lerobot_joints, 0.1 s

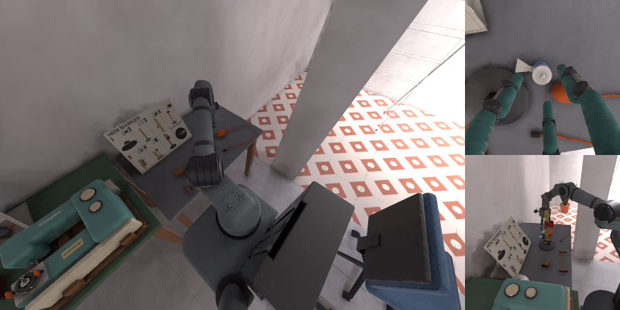R joints 6 36 70 52 -14 59 87, 618 -373 110, 12 -7 -99, 56 -82 13, 61. Torso joints 775. Camera -14 116 878, 37 -43 -82, -76 -65 0
{"j1.pos": 6.1, "j2.pos": 36.2, "j3.pos": 70.5, "j4.pos": 51.6, "j5.pos": -13.9, "j6.pos": 58.8, "j7.pos": 86.5, "grip.pos": 48, "t1.pos": 775.4}

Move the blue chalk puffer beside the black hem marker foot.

{"j1.pos": 8.8, "j2.pos": 32.9, "j3.pos": 76.2, "j4.pos": 47.5, "j5.pos": -13.0, "j6.pos": 56.7, "j7.pos": 85.0, "grip.pos": 44, "t1.pos": 775.4}
